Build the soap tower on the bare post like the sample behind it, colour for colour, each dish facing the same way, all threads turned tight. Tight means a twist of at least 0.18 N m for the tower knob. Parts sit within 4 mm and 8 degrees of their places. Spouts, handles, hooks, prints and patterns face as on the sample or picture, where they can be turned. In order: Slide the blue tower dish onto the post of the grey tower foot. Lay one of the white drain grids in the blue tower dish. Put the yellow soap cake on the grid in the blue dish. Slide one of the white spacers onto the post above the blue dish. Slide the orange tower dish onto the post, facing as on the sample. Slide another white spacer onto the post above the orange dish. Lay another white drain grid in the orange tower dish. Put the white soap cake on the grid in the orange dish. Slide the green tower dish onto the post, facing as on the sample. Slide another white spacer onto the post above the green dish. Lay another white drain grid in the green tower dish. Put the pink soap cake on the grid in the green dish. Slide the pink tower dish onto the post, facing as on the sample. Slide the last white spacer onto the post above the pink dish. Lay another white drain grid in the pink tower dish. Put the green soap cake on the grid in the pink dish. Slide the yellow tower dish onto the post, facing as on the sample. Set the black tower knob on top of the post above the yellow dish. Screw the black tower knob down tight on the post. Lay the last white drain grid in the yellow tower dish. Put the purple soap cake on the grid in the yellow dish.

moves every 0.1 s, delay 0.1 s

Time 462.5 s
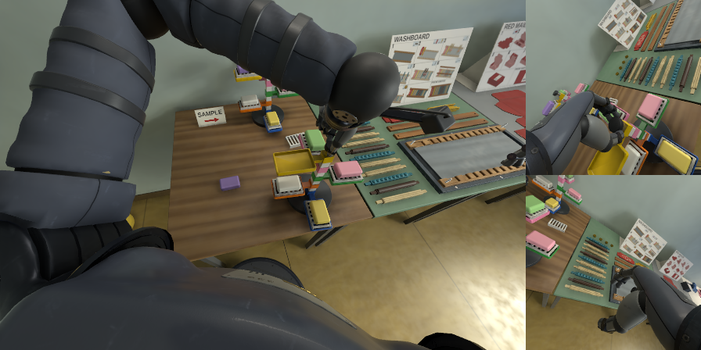C557 R625570292500600500506500600070t515504625i523589626m506589625r490540566l478539559e630534189 L542579321500600500438500421024t516473624i524435625m506435625r490460560l479461554e452519332 E518557

L500500500500549500500t500480494i499509497m500510496r500499497l500499498
L500500500500547500500t500481494l500499498
L500500500500545500500t500483495i499508498m500509497
L500500500500544500500t500484495i499507498r499499499l500499499
L500500500500544500500t500485496m500508497
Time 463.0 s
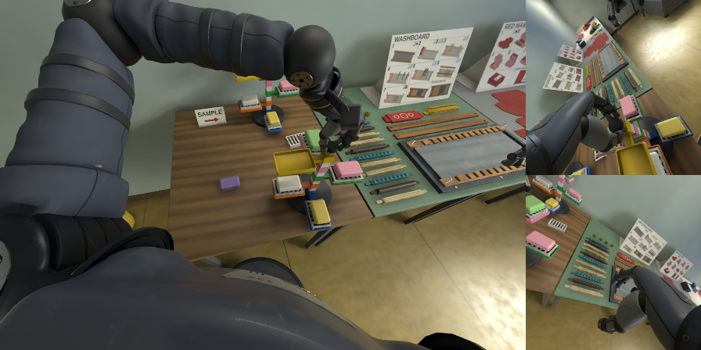C557 R625570292500600500506500600070t515504625i523589626m506589625r490540566l478539560e630534189 L542579321499600500400499495024t516473624i524435625m506434625r490459557l479460552e439532335 E518557

L500500500500545500500t500487497i499506499r500498499l500499499
L500500500500546500500l500499499
L500500500500549500500t500486496
L500500500500550500500t500483495i499507498
L500500500500551500500t500481495i499508498m500509497
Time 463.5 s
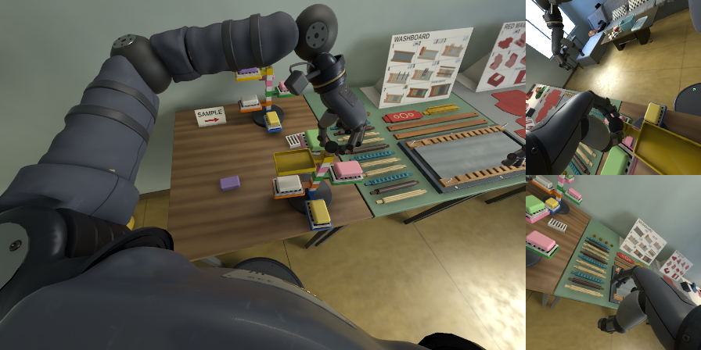C557 R625570292500600500506500600070t515504625i523589626m506589625r490540566l478539559e630534189 L542579321500600500431500573024t516473624i524435625m506434625r490457556l478458551e451546338 E518557

L500500500500551500500t500481494i498509497m500510496e546504496
Re500501500 L500500500500551500500
L501500499501550500500e546491489
Re501504501 L501500499501550500500e543474485
L501499500501544501500e535466485
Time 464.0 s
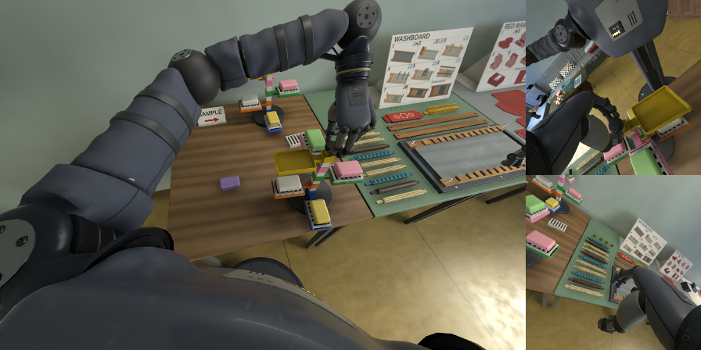C557 R625569292500600500506500600070t515504625i523589626m506589625r490540566l478539560e630534189 L542578321501600499517501599024t516473624i523435625m506435625r490457556l478458551e474542333 E518557

L500499500501526501500t499480494
hold
hold
hold
Lt499487497i499506499m500506498
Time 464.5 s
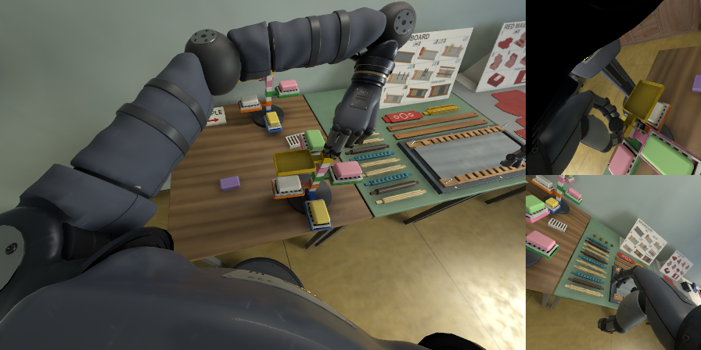C557 R625570292500600500506500600070t515504625i523589626m506589625r490540566l478539560e630534189 L542579321500600499539501592024t516473624i523435625m506435625r490457556l478458551e479539331 E518557

L501500499501499500500t500497500i500501500m500502500
L500500499501498500500t500501500i500499500m500499500
L500500500t500502500i500498500m500498500e499497500
L500500500500498500500t500503500i500496500m500496500e499497500
L500500500500495500500t500504500i500495500m500494500r500500501l500500501e496498501
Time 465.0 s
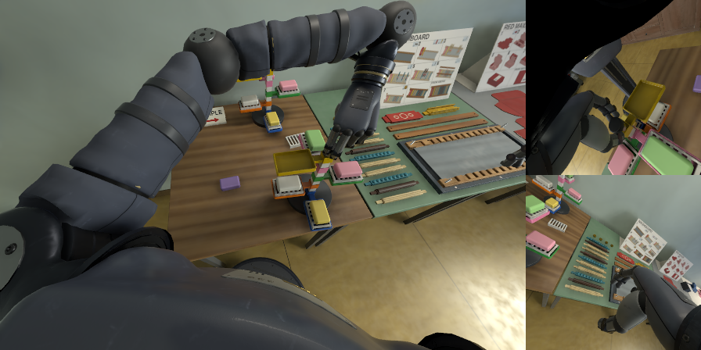C557 R625570292500600500506500600070t515504625i523589626m506589625r490540566l478539560e630534189 L542579321500600500536500593029t516476624i523432625m506432625r490457556l478458551e479537331 E518557

L500500500500477500500i500495500r500500503l500502504e481500507
L499500500500457500500r500501503l500501503
L498500501500447500500t499501500r500502507l501502505e450496512
L498500501500446500500r499501504l501500503
L499499500500445499500r499500504l500500503
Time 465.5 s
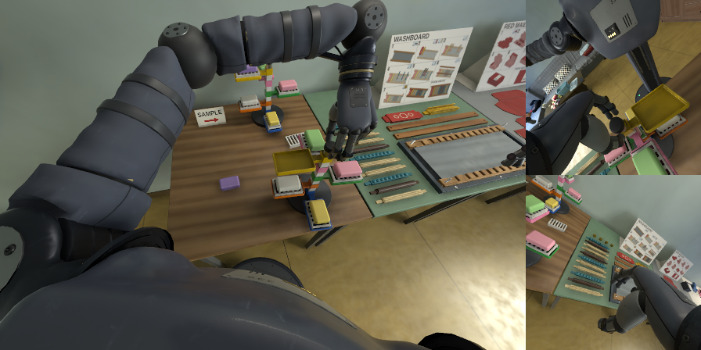C557 R625569292500600500506500600070t515504625i523589626m506589625r490540566l478539560e630534189 L542579321499600500476499597037t515479624i523427625m506427625r490459562l478460556e461535336 E518557

L500499499500445499500r500500502l500500502e450482500
L500499500500446499500r500500502
L500499500500448499500e467463489
L500500499500453499500r500501501l501500501
L500499499500458499500r500501501
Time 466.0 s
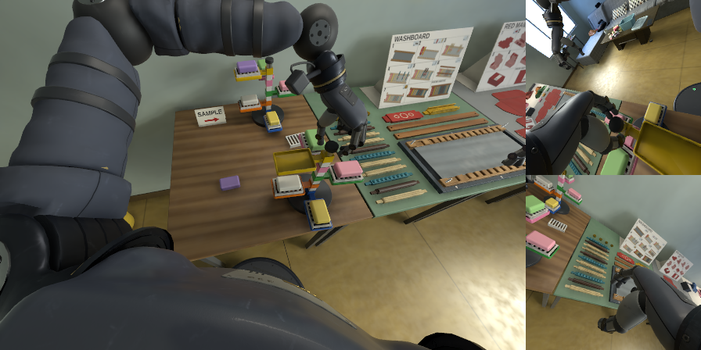C557 R625570292500600500506500600070t515504625i523589626m506589625r490540566l478539560e630534189 L542579322499600500404499527038t515480624i523427625m506427625r490459565l478460558e441521332 E518557

L500500499500461500500e503444472
L500499499500463500500r500500501l500501501e515436462
L500499500500464500500
L500499500500465500500
L500500500500464500500e526469470
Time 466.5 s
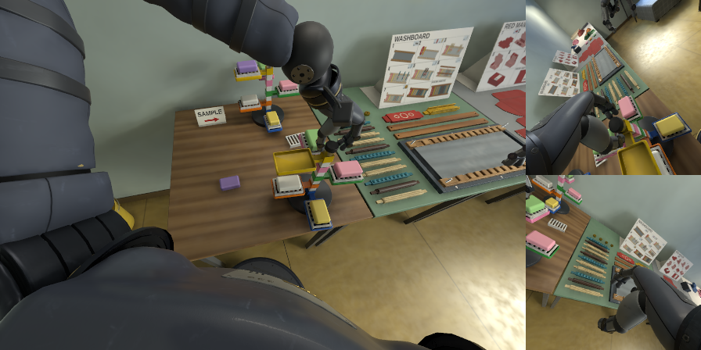C557 R625569292500600500506500600070t515504625i523589626m506589625r490540566l478539560e630534189 L542579322499600500408499461038t515480624i523427625m506427625r490460566l479461560e449491314 E518557

L500500500500462500500e521490489
L500500501500460499500e519505504
L500500501500455499500e525511508
L501500500500449500500
L501500499500446500500
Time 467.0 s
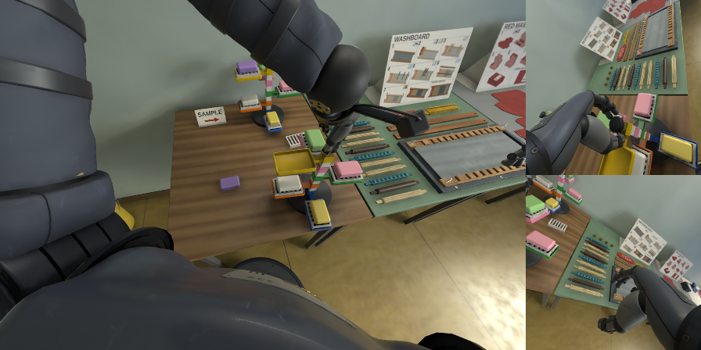C557 R625570292500600500506500600070t515504625i523589626m506589625r490540566l478539560e630534189 L542579322500600500454500411038t515480624i523427625m506427625r490460566l479461560e463491311 E518557

L502500498500445500500e545510494
L501500499500446500500e538530514
L499501500499451500500t500495500i500505500m500505500e531541523
L498501501499469501500e518531518
L499501500499488501500t500495500i500505500m500505500e507518510
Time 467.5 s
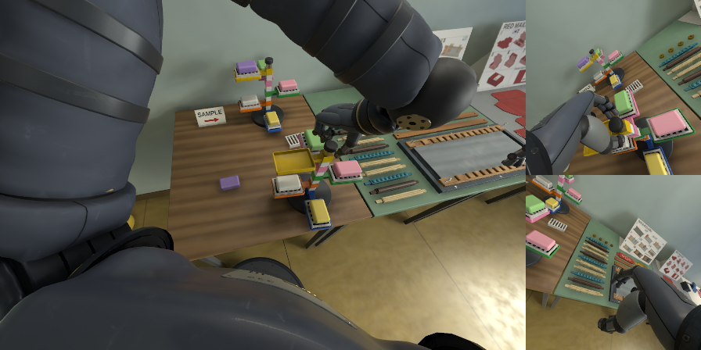C557 R625570292500600500506500600070t515504625i523589626m506589625r490540566l478539560e630534189 L542579321500600500544500410033t515477624i523429625m506430625r490460566l479461560e480503315 E518557

L500500499500497500500t500499500i500505500m500505500
L500500499500498500500t501496499i500501499m500501499r500500499e500508506
Lt501489498i500504499m500504498r500500498l500499498e500510507
L499501500499503500500t502482495i499507498m500508497r500500497l501500497e496512510
L499500500500521500500t502481494i499509497m500509496r500500497l501499497e484514517
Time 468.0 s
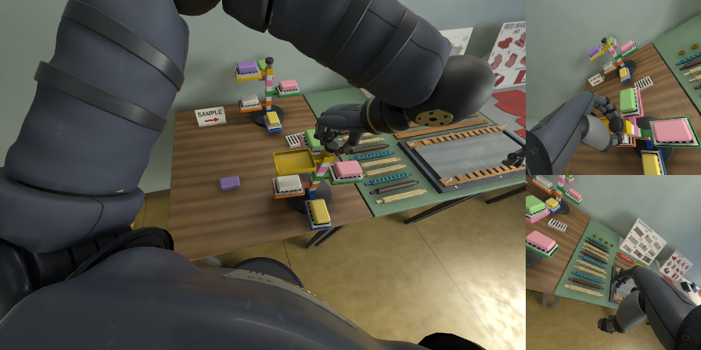C557 R625570292500600500506500600070t515504625i523589626m506589625r490540566l478539560e630534189 L542579321500600500549500413025t515473624i524433625m506433625r490460565l478461559e480508319 E518557

L499500500500540500500t502480494i499510498m500510497r500500497l501499497
L499500500500549500500i499510497r500500497e461509519
L500500501500550500500r500500497l500500498
L500500500499550500500t500480494r500500497l500500498
L500500500499550500500
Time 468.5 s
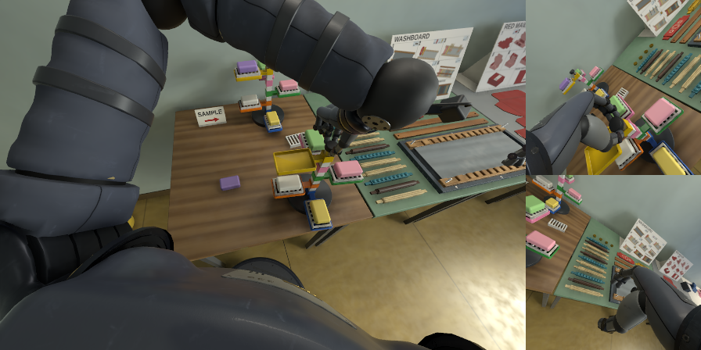C557 R625569292500600500506500600070t515504625i523589626m506589625r490540566l478539560e630534189 L542579321499600500476500403024t516473624i524434625m506434625r490460560l479460554e461514329 E518557

L500500500500550499500r500499497l500499498e454518512
L500500500500550499500
L500500500500548500500
L500500500500546500500t501480494r500499499l500499499
L500500500500545500500
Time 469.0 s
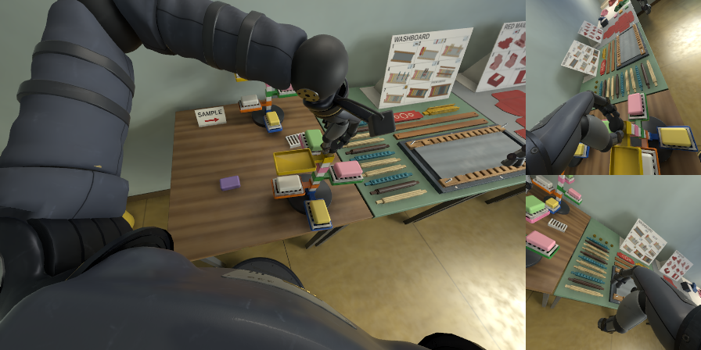C557 R625570292500600500506500600070t515504625i523589626m506589625r490540566l478539560e630534189 L542579321499600500409499459024t515473624i524434625m506434625r490459557l478459552e441526334 E518557

L500500500500544500500
L500500500500545500500r499499499l500500499
L500500500500546500500
L500500500500547500500
L500500500500549500500
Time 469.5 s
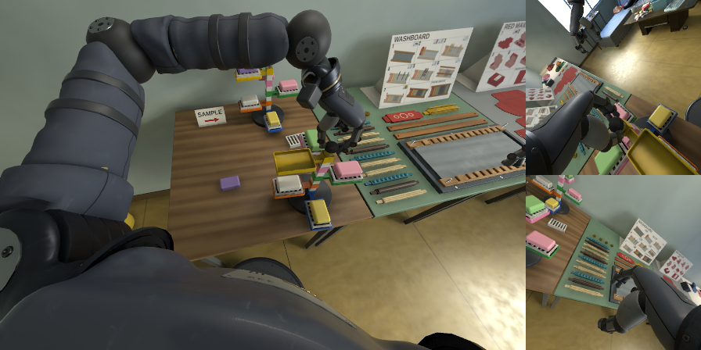C557 R625570292500600500506500600070t515504625i523589626m506589625r490540566l478539560e630534189 L542579322499600500408499539024t516473624i524434625m506434625r490458556l478458551e444541337 E518557

L500500499500550500500
L500500499500550500500
L500500499500551500500e547505495
L500500499500551500500
L500500499501551500500e547487489
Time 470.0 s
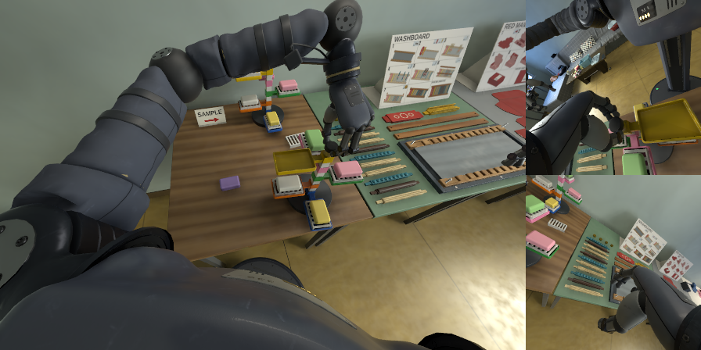C557 R625570292500600500506500600070t515504625i523589626m506589625r490540566l478539560e630534189 L542579321500600499475501597024t515473624i524434625m506434625r490458556l478458551e466547336 E518557

L500500499501550500500e542472486
L500500499501541501500e534473486
L500499499501522501500
hold
hold
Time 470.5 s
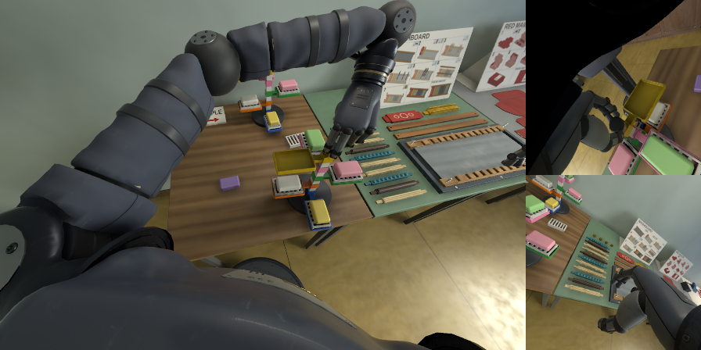C557 R625570292500600500506500600070t515504625i523589626m506589625r490540566l478539560e630534189 L542579321500600499539501592023t517473624i524434625m506435625r490458556l478458551e479539331 E518557

hold
Lt500489497i499505499m500505498
L500500500501498500500t500499500i500501500m500501500
Lt500501500i500499500m500499500
L499500500500498500500t500502500i500497500m500497500
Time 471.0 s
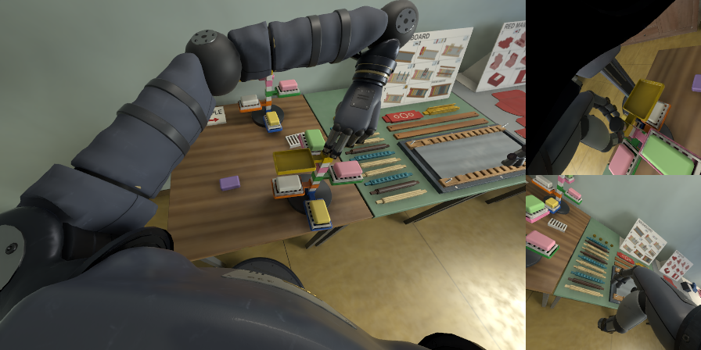C557 R625570292500600500506500600070t515504625i523589626m506589625r490540566l478539560e630534189 L542579321500600500538500593026t516474624i524434625m506434625r490458556l478458551e479539331 E518557

L499500500500498500500t500503500i500496500m500496500
L500500500500495500500t500504500i500495500m500494500r500501502l500501501
L500500500500477500500t499504500r500501504l501501504e480497506
L499500500500457500500l501503504
L498499501500447500500t499501500i499499500r500501506l501501505
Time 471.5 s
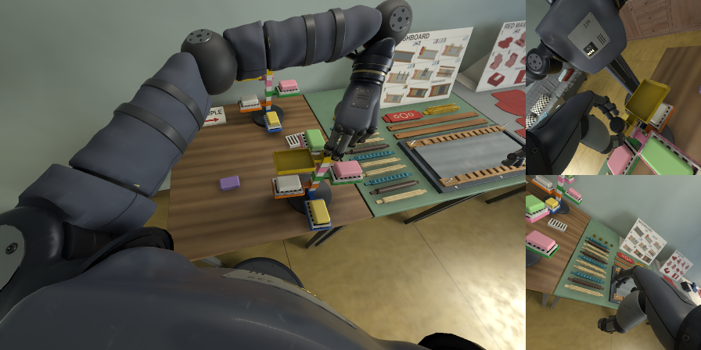C557 R625570292500600500506500600070t515504625i523589626m506589625r490540566l478539560e630534189 L542579322500600500515500599037t516479624i524428625m506427625r490459559l478459553e470538334 E518557

L498499500500446500500e449495510
L499500500500446499500r500501505l500500503e448487505
L500499500500445499500r500500502
L500499499500446499500i500499500r500500502l500500502e457476495
L500499499500448499500
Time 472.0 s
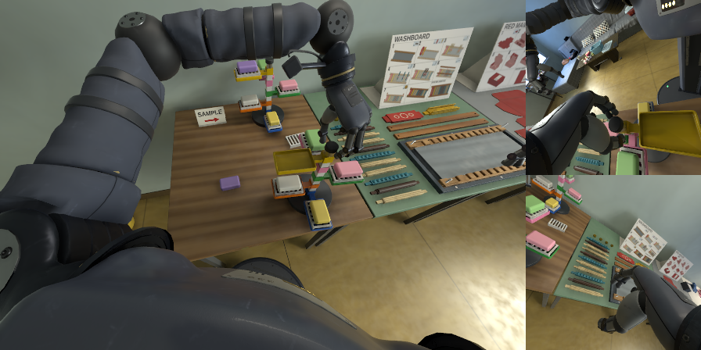C557 R625570292500600500506500600070t515504625i523589626m506589625r490540566l478539560e630534189 L542579322499600500425499566038t515480624i523427625m506427625r490460565l478461558e446531336 E518557

L500500500500453499500l501500501e477459486
L500499500500458499500e490449480
L500499499500461499500
L500499499500462500500e511444469
L500499499500463500500
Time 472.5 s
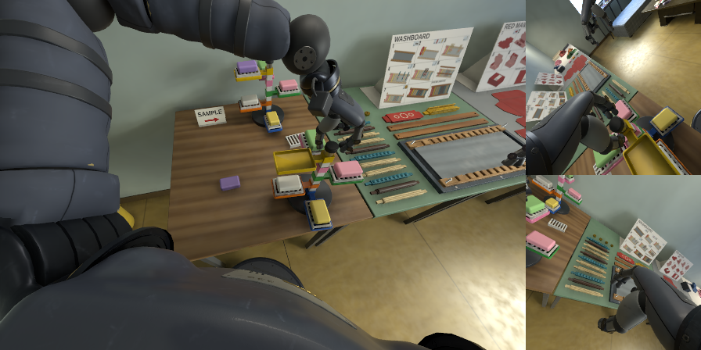C557 R625570292500600500506500600070t515504625i523589626m506589625r490540566l478539560e630534189 L542579321500600500401500485038t515480624i523426625m506427625r490460566l479461559e442505324 E518557

L500500500500463500500
L500500500500461500500e523478483
L501500501500459500500e524491492
L501500501500455499500e529497495
L501500500500450499500
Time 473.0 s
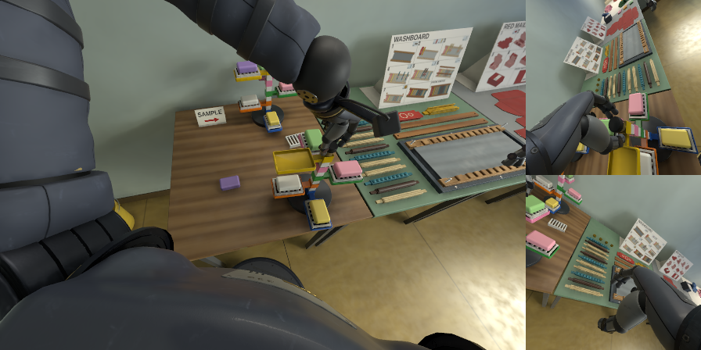C557 R625570292500600500506500600070t515504625i523589626m506589625r490540566l478539560e630534189 L542579322499600500430500428038t515480624i523426625m506427625r490460566l479461559e455493315 E518557

L501499499500447500500
L501499499500446500500
L501500499500445500500e543515499
L500501499500445500500e537536519
L499502500499457501500t500495500i500507500m500505500e526539523
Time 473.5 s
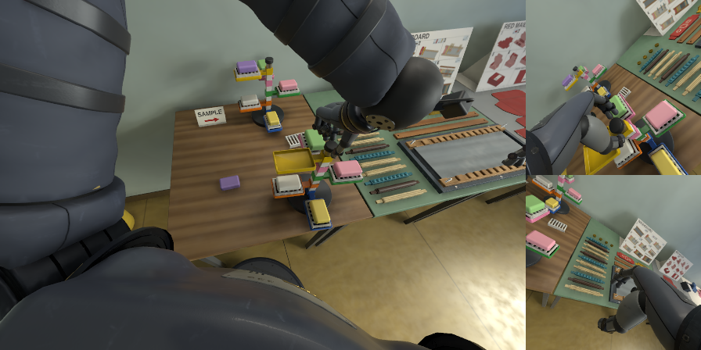C557 R625570292500600500506500600070t515504625i523589626m506589625r490540566l478539560e630534190 L542578322501600501520501402038t515480624i523426625m506427625r490460566l479461559e477498313 E518557

L499501501499478501500i500509500e512526515
L499500499499492500500t500495500i500504500m500505500
Lt500496500i500504500m500505500e500509506
L499500499500499500500t500495499i500501500m500502499
L499501501499499500500t501488497i499506499m500505498r500500497l500500498e500509507
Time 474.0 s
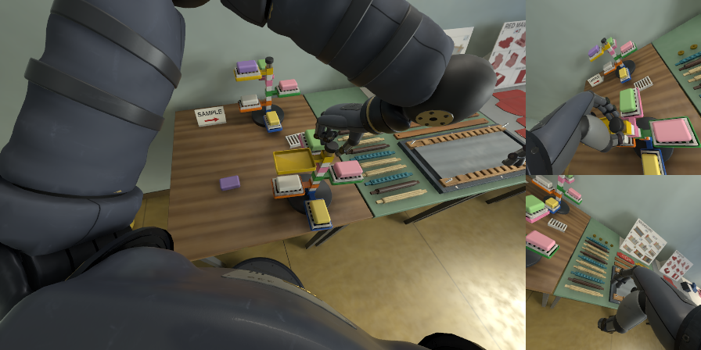C557 R625569292500600500506500600070t515504625i523589626m506589625r490540566l478539560e630534190 L542578322500600501549500413027t515474625i524433625m506432626r490460566l479461559e481506318 E518557

L500501500499510500500t501481494i499509497m499508496e493516514
L500501500500530500500t502481494r500500497l501500497e478515519
L499500500500544500500t502480494i499511497m500510497r500500497
L499500500500550500500l501499498e460510519
L500500500500550500500r500500497l500500498
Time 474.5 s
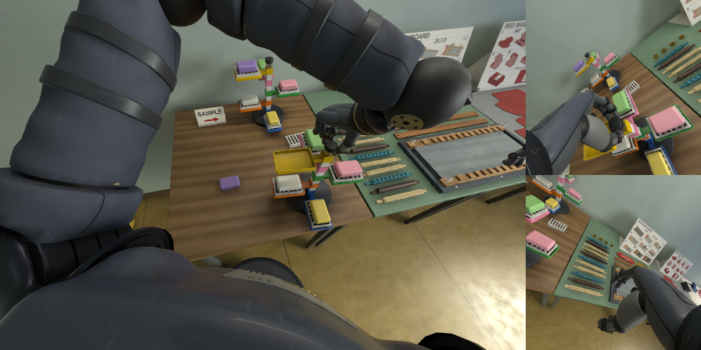C557 R625569292500600500506500600070t515504625i523589626m506589625r490540566l478539560e630534189 L542579322499600500496500400023t516472624i524434625m506434625r490460562l479460556e468512326 E518557

L500500500500550500500t500480494l500500498
L500500500499550500500r500499497l500500498e454516513
L500500500499550500500
L500500500500549499500r500499497l500499498
L500500500500548499500
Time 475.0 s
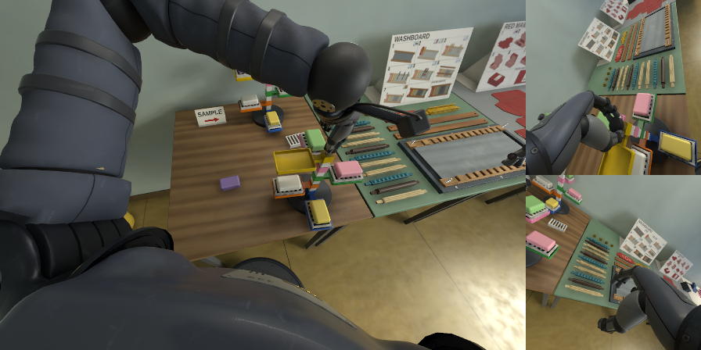C557 R625570292500600500506500600070t515504625i523589626m506589625r490540566l478539560e630534189 L542579321499600500424499435023t516473624i524435625m506434625r490459558l479460553e445522333 E518557

L500500500500546500500t501481494i498509497m499508497r500499498e478522505
L500500500500545500500
L500500500500544500500r500498499l500499499
L500500500500545500500e507535508
L500500500500546500500t500480494i499510497
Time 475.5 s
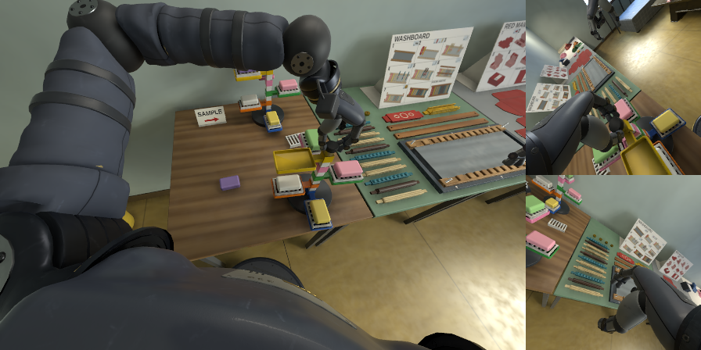C557 R625569292500600500506500600070t515504625i523589626m506589625r490540566l478539560e630534189 L542579321499600500401499513023t516473624i523434625m505434625r490457556l478459551e440536336 E518557

L500500500500548500500
L501500500500549500500
L501500500500550500500e541512500
L500500500500551500500
L500500499500551500500
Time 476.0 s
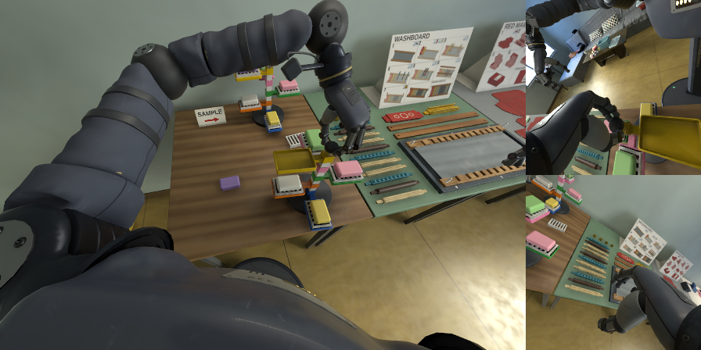C557 R625570292500600500506500600070t515504625i523589626m506589625r490540566l478539560e630534189 L542579322500600500455500590023t516472624i524434625m505434625r490457556l478458551e458547337 E518557

L501500499501551500500e547496490
Re500502500 L501500499501551500500e545479488
L500500499501549501500e542471485
L500500499501534501500t498480494m501508497e527476488
hold
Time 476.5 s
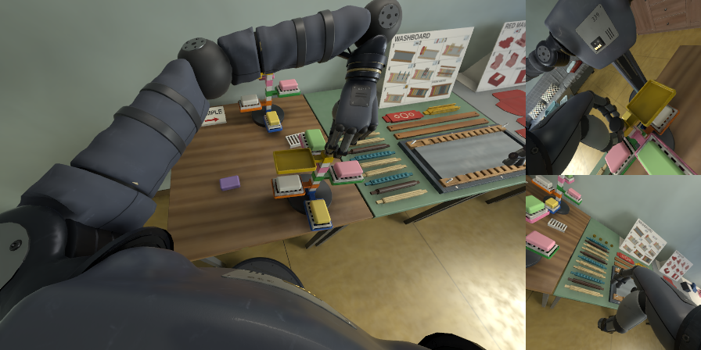C557 R625570292500600500506500600070t515504625i523589626m506589625r490540566l478539560e630534189 L542579322500600499536501593023t517473624i524434625m506435625r490457556l478458551e478539331 E518557

hold
L500500499501501500500
hold
L500500499501500501500
L500500499500500500500
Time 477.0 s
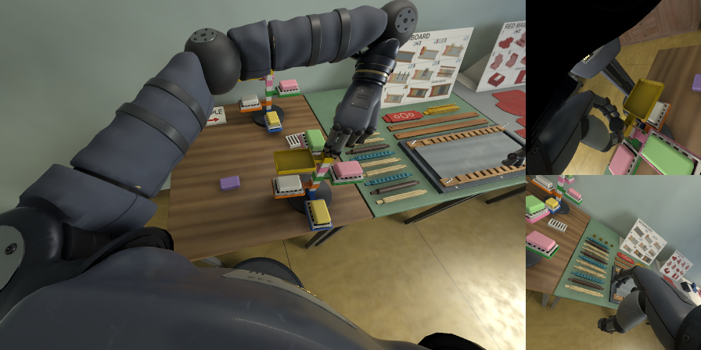C557 R625570292500600500506500600070t515504625i523589626m506589625r490540566l478539560e630534189 L542579321500600499539501592023t515473624i524435625m507434625r490457556l478458551e479538331 E518557

hold
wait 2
Lt499482495i498509498m499507498
L500500499501499501500t499491498i499504499m500503499
L500500499502498501500t500501500i500499500m501500500
Lt500501500i500498500m500498500
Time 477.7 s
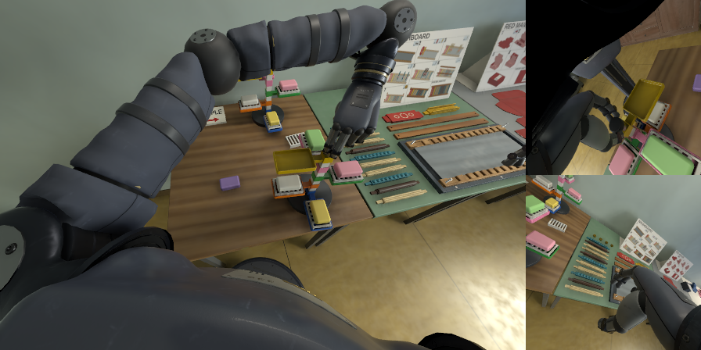C557 R625570292500600500506500600070t515504625i523589626m506589625r490540566l478539560e630534189 L542579321500600500538500593026t516475624i524434625m507433625r490457556l478458551e479538331 E518557

L500500500501498500500t500502500i500497500m500497500
Lt500503500i500496500m500496500
L500500500500495500500t499505500i500495500m500495500r500502502l500501502
L499500500500477500500r500501504l500501503
L499500500500457500500t500502500r500503505l501503504e462498512
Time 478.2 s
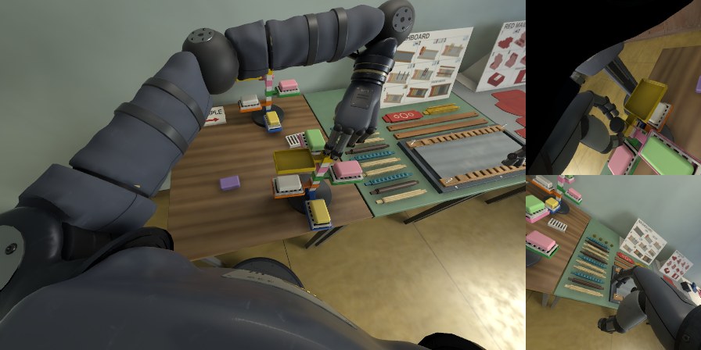C557 R625570292500600500506500600070t515504625i523589626m506589625r490540566l478539560e630534189 L542579321500600500524500597036t515479624i524428625m507428625r490458558l478459552e475539333 E518557

L498500501500447500500i500499500m500499500r500501506l501501505
L498499501500445500500
L499499500500445500500r500500504l500500503e448490505
L500500500500446500500
L500500499500447499500r500500502l500500502e457474495
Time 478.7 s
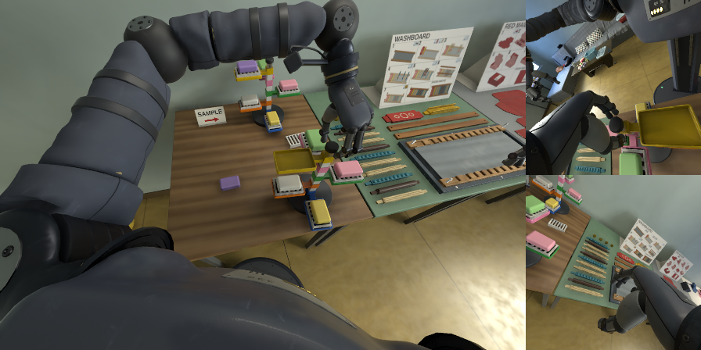C557 R625569292500600500506500600070t515504625i523589626m506589625r490540566l478539560e630534189 L542579322499600500432499573038t515480624i524427625m507427625r490460565l478461558e450534336 E518557

L500499499500448499500
L499499500500453499500
L500499500500458499500e490450480
L501499500500461500500
L500499499500462500500
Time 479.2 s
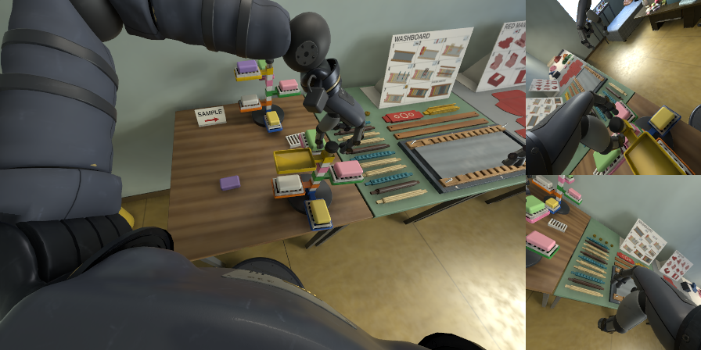C557 R625569292500600500506500600070t515504625i523589626m506589625r490540566l478539560e630534189 L542579322500600500400500499038t515480624i524427625m507427625r490460566l478461559e441511328 E518557

L500500499500463500500e519447467
L500500500500463500500e524456468
L500500500500461500500e523478482
L500500500500459500500e524491491
L501500501500455500500e530496495
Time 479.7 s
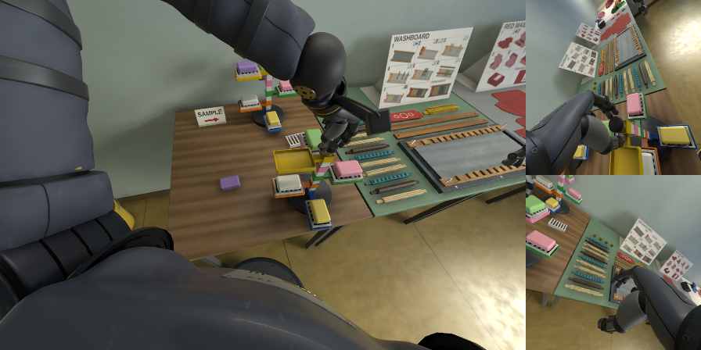C557 R625570292500600500506500600070t515504625i523589626m506589625r490540566l478539560e630534189 L542579321499600500430499428038t515480624i524427625m507427625r490460566l478461559e452494316 E518557

L501500501500450500500
L501500499500447500500
L501499498501445500500
L501499499501445500500e543516499
L500500499500445500500e536537520
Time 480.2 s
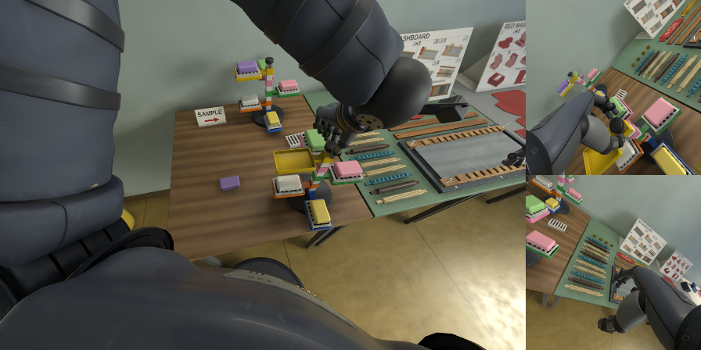C557 R625570292500600500506500600070t515504625i523589626m506589625r490540566l478539560e630534190 L542578322500600501511501401038t515480624i524427625m507427625r490460566l478461559e474494311 E518557

L499502500498457500500t500495500i500505500m500505500e526540523
L499502501499478501500e513526514
L499501499499493501500t500495500i500505500m500505500
L499499498500498500500t499500500i500505500m500505500e500508506
L499500499500498500500t500497500i500501500m500501500e500510508
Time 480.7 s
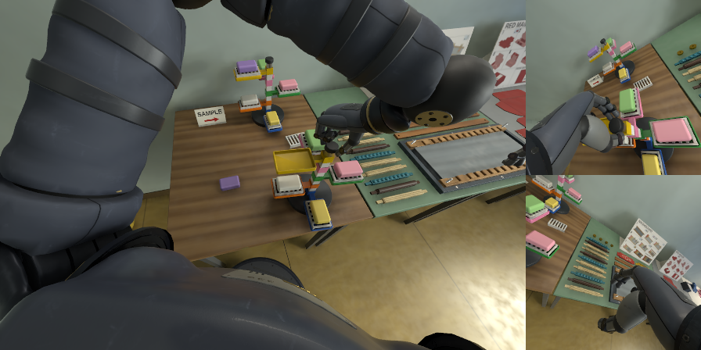C557 R625569292500600500506500600070t515504625i523589626m506589625r490540566l478539560e630534190 L542578322500600501549501413028t515475624i524433625m507432625r490460566l478461559e481506317 E518557

L499501500499498500500t500490498i499504499m499504498r500500498l501500499e500510507
L500501500499510500500t501482495i498508498m499508497r500500497l501500497e492514513
L500500500500530500500t502479493i498509497m499509496
L499500500500545500500t502481494i499509497m500509497r500500497l501500497
L499500500500550500500t502480494i499511497m500510497r500500497e459512520
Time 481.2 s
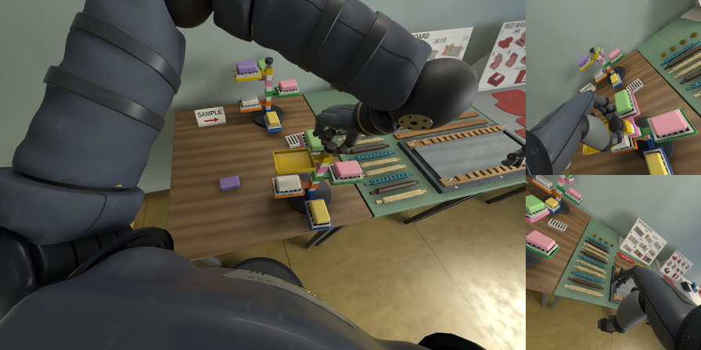C557 R625570292500600500506500600070t515504625i523589626m506589625r490540566l478539560e630534189 L542579322499600500505500400023t516472624i523434625m506434625r490460562l479461556e473511324 E518557

L499500501499550500500t501481494l500500498
L500500501499550500500t500481494r500500497l500500498
L500500500500550500500e453516513
L500500500500550499500t499480494m500508497r500499497l500499498
L500500500500549499500
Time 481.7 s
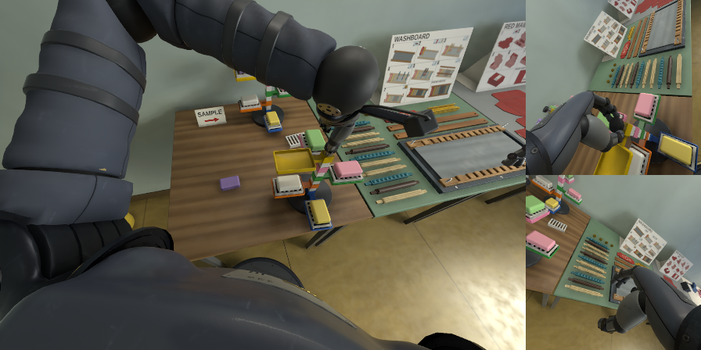C557 R625570292500600500506500600070t515504625i523589626m506589625r490540566l478539560e630534189 L542579322499600500430500429023t516473624i523435625m506435625r491460559l479460553e449520332 E518557

L500500500500547500500
L500500500500546500500i499509497r499499499l500499499e478522505
L500500500499545500500
L500500500499544500500t499481494r499499499l500499499
L500500500500544500500e507533507
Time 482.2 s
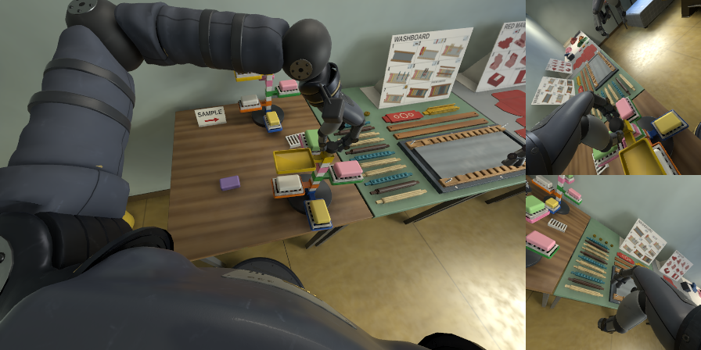C557 R625570292500600500506500600070t515504625i523589626m506589625r490540566l478539560e630534189 L542579321500600500401500513023t515473624i524435625m506435625r490458557l478458552e439533336 E518557

L500500500500545500500
L500500500500548500500
L500500500500550500500
L500500500500551500500e541512500
L500500500500551500500
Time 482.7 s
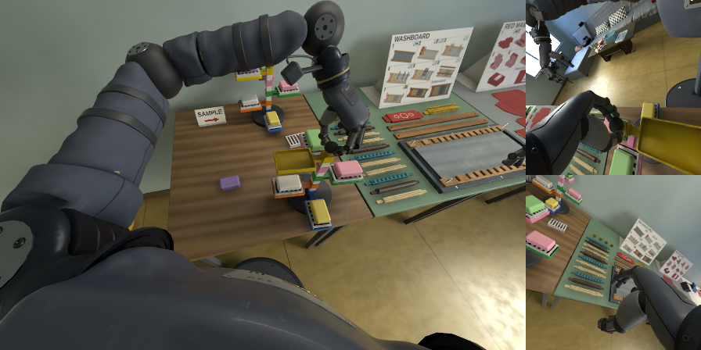C557 R625570292500600500506500600070t515504625i523589626m506589625r490540566l478539560e630534189 L542579321500600500448500585023t515473624i524435625m506435625r490458556l478458551e453547338 E518557

L500500500501550500500
L500500500501550500500e549495491
L501500499501551500500e544479487
L501500499501550501500e540465483
L500499499501534501500e527472487
